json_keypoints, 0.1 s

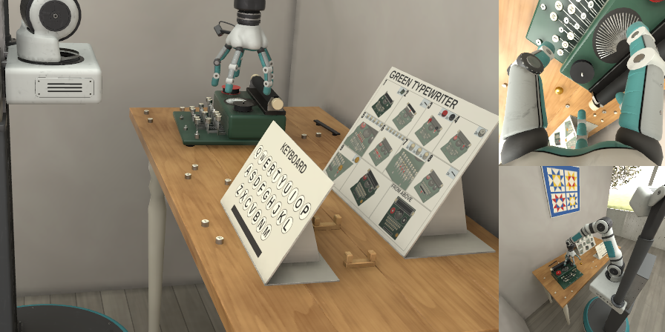R 537 70 161, 0 0 -100, 94 -34 0, 133, tips 0 -75 150, 94 -31 142, 44 61 150, -43 59 150, -95 -31 142. Base. Camera 29 -1715 580, 27 90 -33, 96 -27 7
{"arm": {"points": [537.3, 70.2, 281.2, 465.2, 96.3, 161.2, 609.2, 44.5, 161.1], "thumb": [0.0, -74.6, 150.2], "index": [94.0, -30.6, 142.4], "middle": [44.4, 61.1, 150.1], "ring": [-43.3, 59.4, 150.1], "little": [-94.6, -30.7, 141.7]}, "base": [0.0, 0.0, 0.000]}

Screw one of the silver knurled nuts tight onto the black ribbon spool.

{"arm": {"points": [537.4, 70.3, 281.1, 453.6, 100.6, 161.1, 621.1, 40.3, 161.0], "thumb": [0.0, -89.6, 146.2], "index": [85.6, -28.0, 147.1], "middle": [52.9, 72.9, 146.7], "ring": [-52.5, 72.1, 146.5], "little": [-85.7, -27.5, 146.3]}}
